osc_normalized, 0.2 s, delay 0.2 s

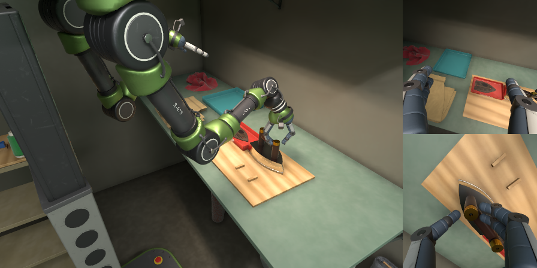R 631 -203 1043, 0 0 -100, -70 72 0, 33, tips 0 -25 145, 12 25 146, -12 25 147. L 550 223 1334, 82 0 -58, 0 -100 1, 126, tips 0 75 145, 12 -74 147, -12 -74 147. Base. Camera -109 -708 1646, 49 68 -55, 79 -61 -4

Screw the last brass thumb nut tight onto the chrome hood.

[-0.001, 0.000, 0.076, -0.007, -0.011, -0.014, 0.34, 0.000, -0.034, 0.000, 0.000, 0.026, 0.000, 0.000, 0.029, 0.000, 0.000, 0.000, 0.000, 0.000, 0.000, 0.000, -1.00, 0.000, 0.000, 0.000, 0.000, 0.000, 0.000, 0.000, 0.000, 0.000, 0.000, 0.000, 0.000]
